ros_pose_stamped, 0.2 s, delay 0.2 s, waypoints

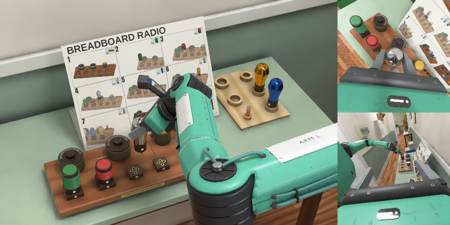R 480 -224 462, 9 99 -7, 99 -10 -9, 110. L 594 510 183, 57 29 -77, 46 -89 0, 43. Camera -190 1024 1082, 59 -45 -67, -60 -80 1
right_pose: {position: {x: 0.4800, y: -0.2245, z: 0.4617}, orientation: {x: -0.562, y: -0.469, z: -0.482, w: 0.482}}
right_gripper: {position: 0.1100}
left_pose: {position: {x: 0.5944, y: 0.5095, z: 0.1835}, orientation: {x: -0.914, y: -0.222, z: -0.331, w: 0.079}}
left_gripper: {position: 0.0429}

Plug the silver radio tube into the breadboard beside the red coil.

right_pose: {position: {x: 0.4802, y: -0.2246, z: 0.4613}, orientation: {x: -0.562, y: -0.469, z: -0.482, w: 0.482}}
left_pose: {position: {x: 0.5924, y: 0.5336, z: 0.1435}, orientation: {x: -0.912, y: -0.229, z: -0.331, w: 0.082}}
left_gripper: {position: 0.0308}
